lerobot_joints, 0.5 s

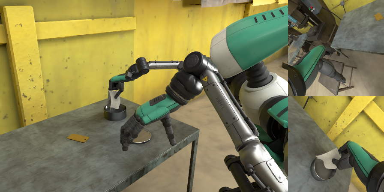R joints 86 82 -53 107 48 -63 56, 660 -449 714, 19 -9 -98, 89 -40 21, 0, tips 17 39 123, 16 56 124, 6 45 63, -10 43 56, -22 42 51. L joints 116 61 -53 130 76 -102 62, 523 180 847, 0 0 -100, -100 0 0, 96, tips 15 12 123, 21 -106 124, 4 -106 125, -13 -107 122, -28 -104 102. Torso joints 13. Camera 563 713 1185, -4 -93 -37, -100 3 2
{"right_j1.pos": 86.3, "right_j2.pos": 81.8, "right_j3.pos": -53.4, "right_j4.pos": 106.9, "right_j5.pos": 47.9, "right_j6.pos": -63.2, "right_j7.pos": 55.7, "right_grip.pos": 0, "right_thumb_x.pos": 16.5, "right_thumb_y.pos": 39.4, "right_thumb_z.pos": 122.7, "right_index_x.pos": 16.2, "right_index_y.pos": 55.7, "right_index_z.pos": 124.3, "right_middle_x.pos": 6.2, "right_middle_y.pos": 44.8, "right_middle_z.pos": 62.5, "right_ring_x.pos": -10.4, "right_ring_y.pos": 42.6, "right_ring_z.pos": 55.8, "right_little_x.pos": -22.0, "right_little_y.pos": 41.7, "right_little_z.pos": 51.0, "left_j1.pos": 115.9, "left_j2.pos": 60.8, "left_j3.pos": -53.0, "left_j4.pos": 130.3, "left_j5.pos": 75.6, "left_j6.pos": -102.1, "left_j7.pos": 61.7, "left_grip.pos": 100, "left_thumb_x.pos": 15.1, "left_thumb_y.pos": 12.0, "left_thumb_z.pos": 123.1, "left_index_x.pos": 21.1, "left_index_y.pos": -105.7, "left_index_z.pos": 124.2, "left_middle_x.pos": 4.0, "left_middle_y.pos": -106.2, "left_middle_z.pos": 125.3, "left_ring_x.pos": -12.5, "left_ring_y.pos": -106.9, "left_ring_z.pos": 121.6, "left_little_x.pos": -28.1, "left_little_y.pos": -104.4, "left_little_z.pos": 102.2, "t1.pos": 12.9}

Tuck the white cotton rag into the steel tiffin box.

{"right_j1.pos": 82.8, "right_j2.pos": 78.2, "right_j3.pos": -54.9, "right_j4.pos": 106.2, "right_j5.pos": 41.3, "right_j6.pos": -61.6, "right_j7.pos": 60.7, "right_grip.pos": 0, "right_thumb_x.pos": 20.6, "right_thumb_y.pos": 74.2, "right_thumb_z.pos": 103.0, "right_index_x.pos": 24.5, "right_index_y.pos": 20.7, "right_index_z.pos": 102.3, "right_middle_x.pos": 6.1, "right_middle_y.pos": 45.0, "right_middle_z.pos": 62.6, "right_ring_x.pos": -10.6, "right_ring_y.pos": 42.9, "right_ring_z.pos": 55.5, "right_little_x.pos": -21.4, "right_little_y.pos": 41.2, "right_little_z.pos": 51.7, "left_j1.pos": 115.9, "left_j2.pos": 60.8, "left_j3.pos": -52.9, "left_j4.pos": 130.4, "left_j5.pos": 75.6, "left_j6.pos": -102.1, "left_j7.pos": 61.7, "left_grip.pos": 100, "left_thumb_x.pos": 15.1, "left_thumb_y.pos": 12.0, "left_thumb_z.pos": 123.1, "left_index_x.pos": 21.1, "left_index_y.pos": -105.7, "left_index_z.pos": 124.2, "left_middle_x.pos": 4.0, "left_middle_y.pos": -106.2, "left_middle_z.pos": 125.3, "left_ring_x.pos": -12.5, "left_ring_y.pos": -106.9, "left_ring_z.pos": 121.6, "left_little_x.pos": -28.1, "left_little_y.pos": -104.4, "left_little_z.pos": 102.2, "t1.pos": 12.9}
